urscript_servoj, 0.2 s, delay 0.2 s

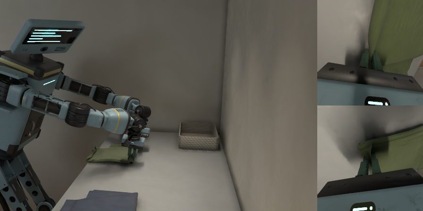R joints 94 7 -89 48 92 -75 -48, 583 -41 23, -12 22 -97, -99 3 13, 10. L joints 90 19 -80 54 -94 81 -59, 589 137 21, -13 -21 -97, -99 5 12, 10. Torso joints 454. Base. Camera 826 -1917 682, -6 98 -20, 100 6 3
servoj([1.6373, 0.1278, -1.5522, 0.8442, 1.6143, -1.3150, -0.8449]) # right
rq_move(231) # right
servoj([1.5668, 0.3245, -1.3918, 0.9422, -1.6359, 1.4076, -1.0317]) # left
rq_move(232) # left
set_torso([0.454])
set_base([0.000, 0.000, 0.0000])

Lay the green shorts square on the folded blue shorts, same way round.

servoj([1.6771, 0.1942, -1.5389, 1.0049, 1.5976, -1.3449, -0.7459]) # right
rq_move(245) # right
servoj([1.6024, 0.3868, -1.3828, 1.0851, -1.6295, 1.4497, -0.9457]) # left
rq_move(240) # left
